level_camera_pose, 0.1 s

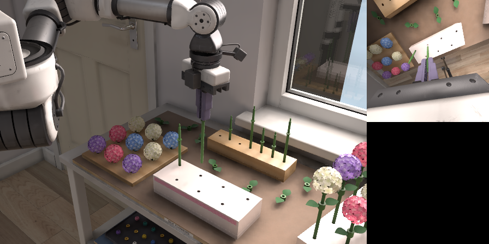R 46 412 788, -1 100 0, 60 1 -80, 5. Base. Camera 1408, 0 48 88, 100 0 0
R512603447499600500560501420005 B500500500

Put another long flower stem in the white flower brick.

R511604447499600501560501420000
